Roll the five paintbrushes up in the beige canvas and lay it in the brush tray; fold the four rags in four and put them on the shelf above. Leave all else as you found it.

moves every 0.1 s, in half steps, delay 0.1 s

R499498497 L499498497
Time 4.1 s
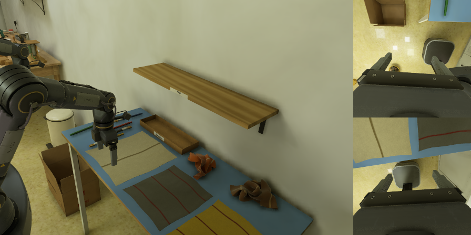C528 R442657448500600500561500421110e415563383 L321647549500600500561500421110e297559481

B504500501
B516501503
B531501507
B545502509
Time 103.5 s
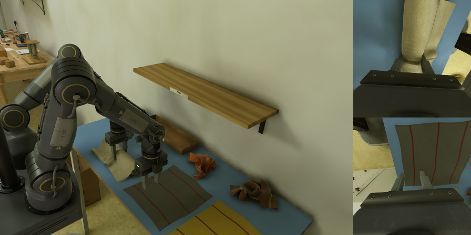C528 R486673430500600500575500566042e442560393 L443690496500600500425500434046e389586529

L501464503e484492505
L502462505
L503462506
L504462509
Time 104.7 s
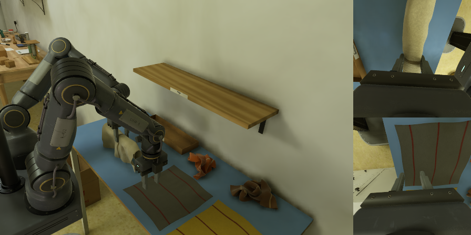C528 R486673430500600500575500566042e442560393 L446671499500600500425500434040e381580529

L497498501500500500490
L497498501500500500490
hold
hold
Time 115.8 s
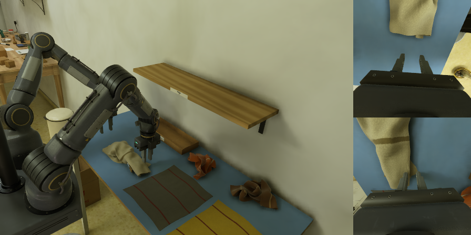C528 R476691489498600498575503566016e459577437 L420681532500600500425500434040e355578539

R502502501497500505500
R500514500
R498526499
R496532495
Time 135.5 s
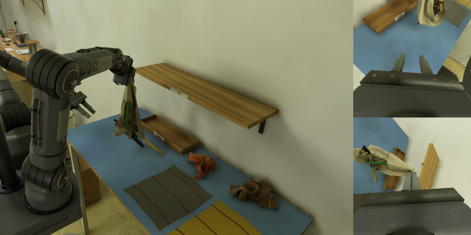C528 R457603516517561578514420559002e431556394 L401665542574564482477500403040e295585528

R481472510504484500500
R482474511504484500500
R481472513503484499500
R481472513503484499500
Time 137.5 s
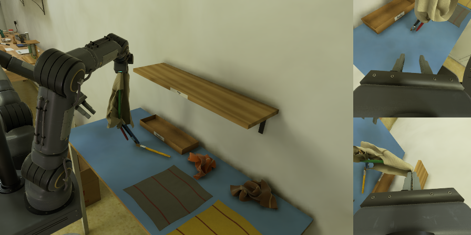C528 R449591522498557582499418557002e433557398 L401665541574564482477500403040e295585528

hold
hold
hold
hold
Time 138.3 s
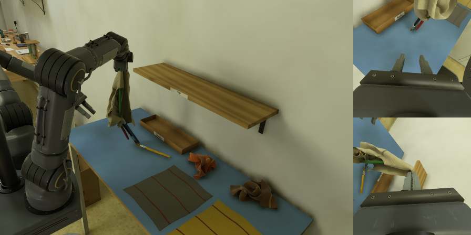C528 R449589523498557582499418557002e433556398 L401665541574564482477500403040e295585528

R496480507503500499500
R497480505
R495480504503500499500
R495478504504500500500
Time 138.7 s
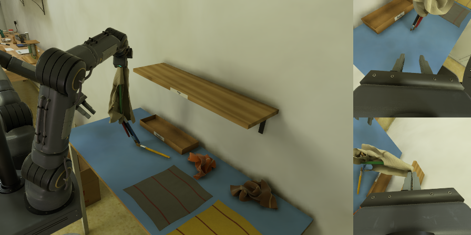C528 R448585525498556583498417556002e433556399 L401665541574564482477500403040e295585528

R496480507
R497480505
R497480505503500499500
R495480504504500500500
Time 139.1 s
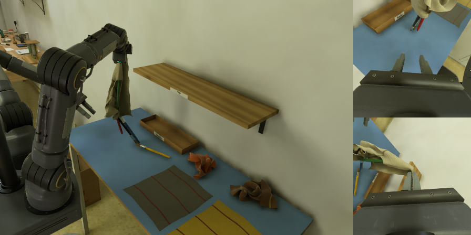C528 R448581527498554584499416554002e434556401 L401665541574564482477500403040e295585528

R495478504
R495480504503500499500
R494480506503500499500
R496480507
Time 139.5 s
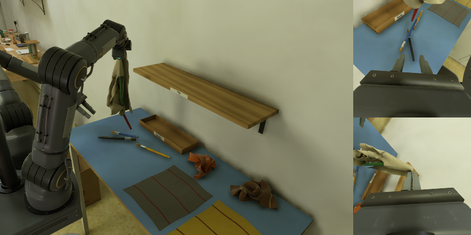C528 R447578529498552585498415552002e434556402 L401665541574564482477500403040e295585528

R497480505503500502500
R498480503504500500500
R496480503
R495478504503500499500
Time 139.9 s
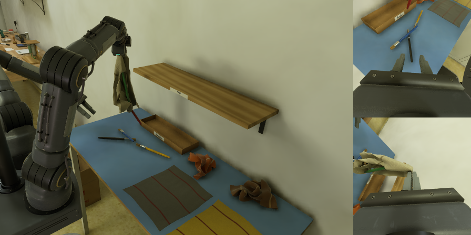C528 R446574530498551586499414551002e434556403 L401665541574564482477500403040e295585528

R496478507
R496480507503500499500
R495480504504500500500
R496480503
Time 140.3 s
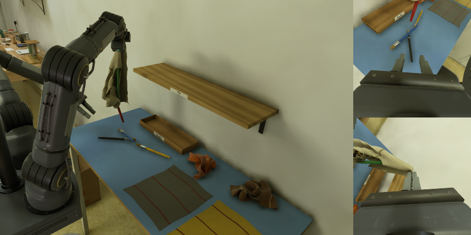C528 R445570533498549587499413549002e434556405 L401665541574564482477500403040e295585528

R496478503
R497480505503500499500 L499498497
R496480507504500500500
R495482504
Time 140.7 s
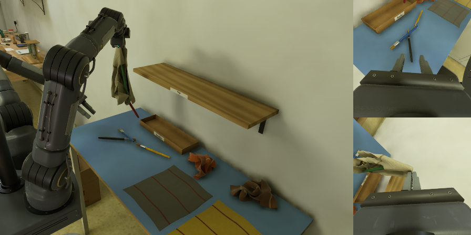C528 R445566534498548588499412548002e434556407 L401665541574564482477500403040e295585528

R497486501
hold
hold
hold
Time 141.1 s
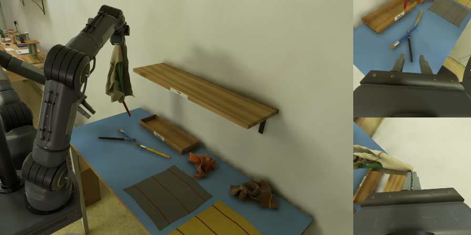C528 R444564535498547588499412547002e434556408 L401665541574564482477500403040e295585528

hold
hold
hold
hold
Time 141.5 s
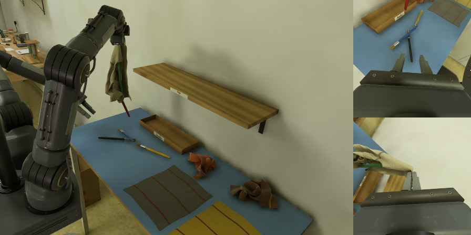C528 R445564535498547588499412547002e434556408 L401665541574564482477500403040e295585528

hold
hold
hold
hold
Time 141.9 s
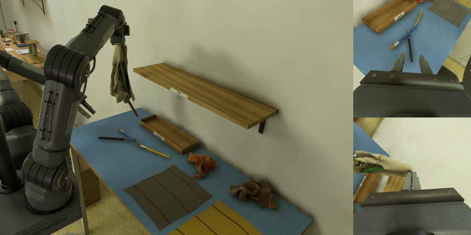C528 R445564535498547588499412547002e434556408 L401665541574564482477500403040e295585528

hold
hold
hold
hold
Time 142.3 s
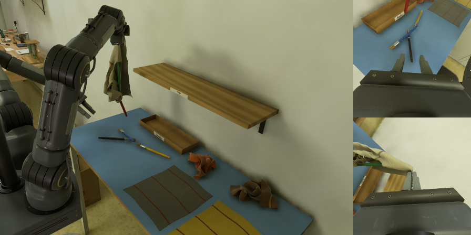C528 R445564535498547588499412547002e434556408 L401665541574564482477500403040e295585528

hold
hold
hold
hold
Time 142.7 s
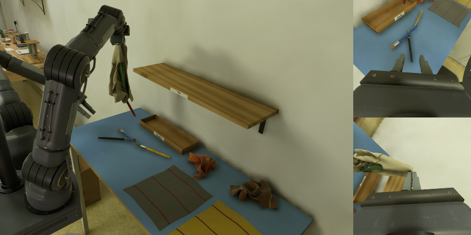C528 R445564535498547588499412547002e434556408 L401665541574564482477500403040e295585528

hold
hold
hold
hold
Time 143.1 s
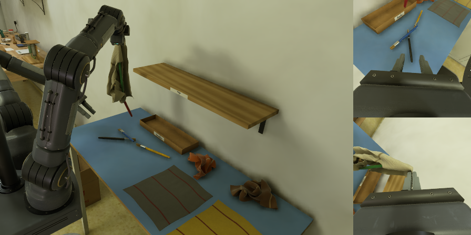C528 R445564535498547588499412547002e434556408 L401665541574564482477500403040e295585528

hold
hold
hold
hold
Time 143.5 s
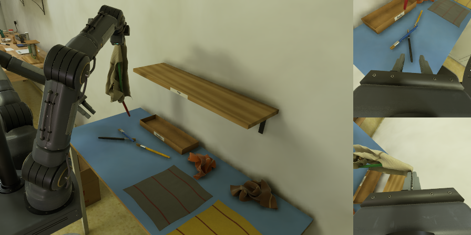C528 R445564535498547588499412547002e434556408 L401665541574564482477500403040e295585528

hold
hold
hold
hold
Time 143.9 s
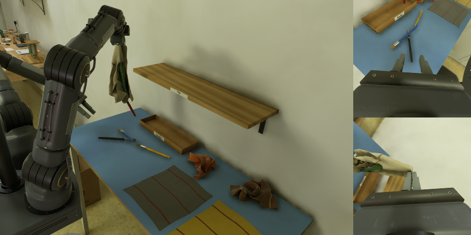C528 R445564535498547588499412547002e434556408 L401665541574564482477500403040e295585528

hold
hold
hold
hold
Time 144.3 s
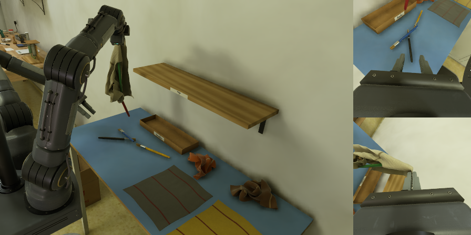C528 R445564535498547588499412547002e434556408 L401665541574564482477500403040e295585528

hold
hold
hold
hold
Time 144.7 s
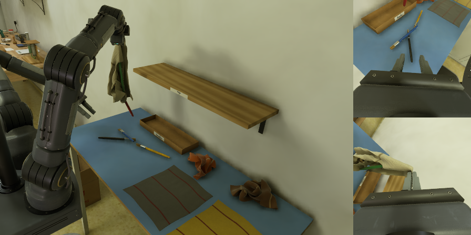C528 R445564535498547588499412547002e434556408 L401665541574564482477500403040e295585528

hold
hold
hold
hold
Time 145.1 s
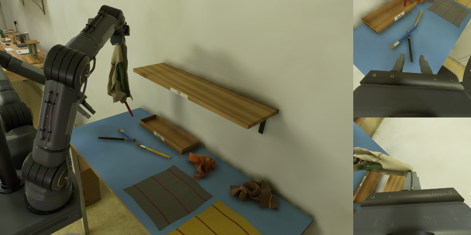C528 R445564535498547588499412547002e434556408 L401665541574564482477500403040e295585528

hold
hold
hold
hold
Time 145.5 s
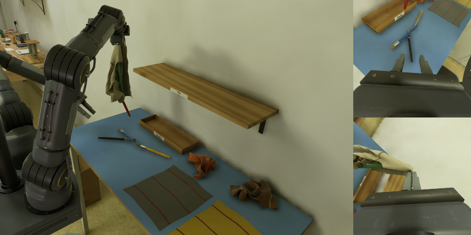C528 R445564535498547588499412547002e434556408 L401665541574564482477500403040e295585528

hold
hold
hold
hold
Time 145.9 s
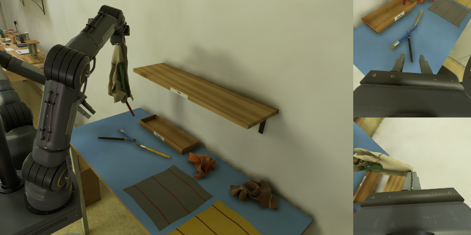C528 R445564535498547588499412547002e434556408 L401665541574564482477500403040e295585528

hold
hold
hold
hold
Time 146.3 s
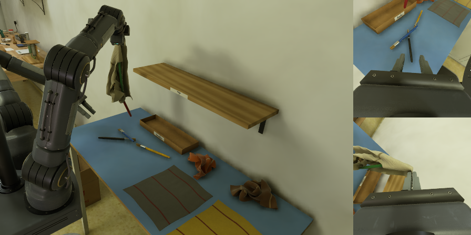C528 R445564535498547588499412547002e434556408 L401665541574564482477500403040e295585528

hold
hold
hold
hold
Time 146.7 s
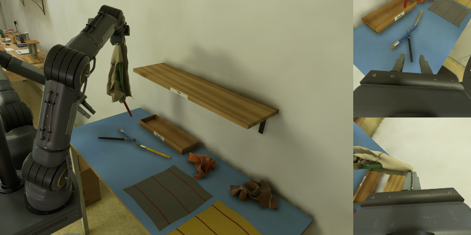C528 R445564535498547588499412547002e434556408 L401665541574564482477500403040e295585528

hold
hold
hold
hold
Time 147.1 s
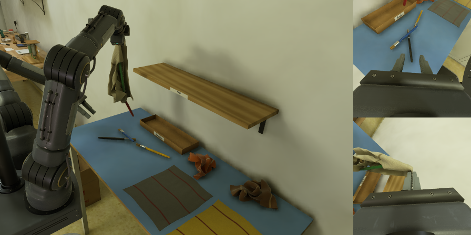C528 R445564535498547588499412547002e434556408 L401665541574564482477500403040e295585528

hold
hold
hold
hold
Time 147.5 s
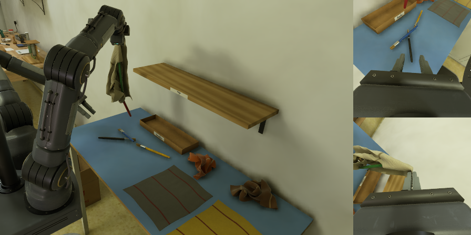C528 R445564535498547588499412547002e434556408 L401665541574564482477500403040e295585528

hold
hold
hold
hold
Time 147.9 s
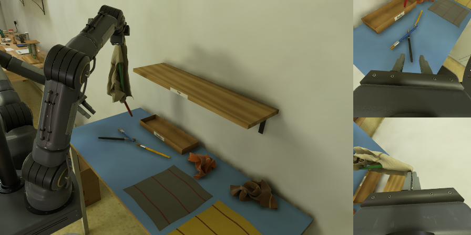C528 R445564535498547588499412547002e434556408 L401665541574564482477500403040e295585528

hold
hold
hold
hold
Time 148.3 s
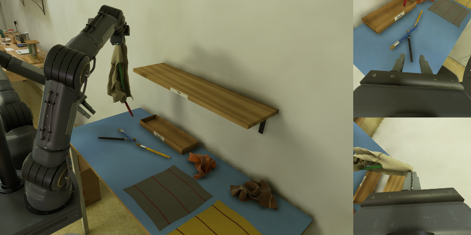C528 R445564535498547588499412547002e434556408 L401665541574564482477500403040e295585528

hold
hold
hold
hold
